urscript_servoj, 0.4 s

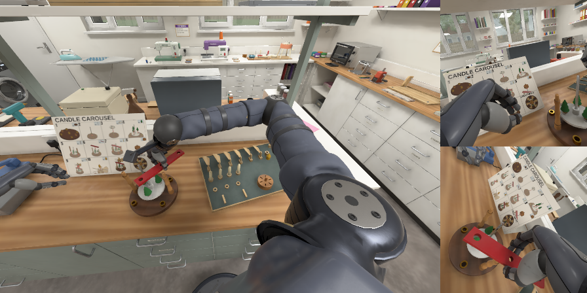R joints 86 46 -86 120 55 -77 67, 518 -127 219, -1 -1 -100, 99 17 -1, 25, tips 15 26 125, 24 66 125, 6 66 125, -10 43 56, -22 42 51. L joints 64 32 -53 52 122 -61 -41, 685 152 212, -9 -62 -78, -69 60 -40, 5, tips 15 -37 125, 21 -57 126, 4 -57 126, -12 -57 122, -28 -60 109. Torso joints 779. Base. Head -41 43. Camera 113 -55 636, 55 -48 -68, -66 -75 0
servoj([1.4992, 0.8042, -1.5006, 2.0917, 0.9552, -1.3473, 1.1690]) # right
rq_move(189) # right
set_thumb([0.015, 0.026, 0.125]) # right
set_index([0.024, 0.066, 0.125]) # right
set_middle([0.006, 0.066, 0.125]) # right
set_ring([-0.010, 0.043, 0.056]) # right
set_little([-0.022, 0.042, 0.051]) # right
servoj([1.1238, 0.5658, -0.9216, 0.9036, 2.1243, -1.0695, -0.7221]) # left
rq_move(242) # left
set_thumb([0.015, -0.037, 0.125]) # left
set_index([0.021, -0.057, 0.126]) # left
set_middle([0.004, -0.057, 0.126]) # left
set_ring([-0.012, -0.057, 0.122]) # left
set_little([-0.028, -0.060, 0.109]) # left
set_torso([0.779])
set_base([0.000, 0.000, 0.0000])
set_head([-0.7225, 0.7501])

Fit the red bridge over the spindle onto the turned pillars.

servoj([1.5364, 0.6186, -1.4881, 1.9723, 0.9329, -1.5839, 1.4562]) # right
rq_move(229) # right
set_thumb([0.017, 0.044, 0.120]) # right
set_index([0.023, 0.057, 0.123]) # right
set_middle([0.006, 0.058, 0.122]) # right
set_ring([-0.010, 0.043, 0.055]) # right
set_little([-0.021, 0.041, 0.051]) # right
servoj([1.1224, 0.5654, -0.9211, 0.9031, 2.1249, -1.0693, -0.7236]) # left
rq_move(241) # left
set_thumb([0.015, -0.036, 0.125]) # left
set_little([-0.028, -0.059, 0.109]) # left
set_base([0.000, 0.000, -0.0002])
set_head([-0.7209, 0.7508])
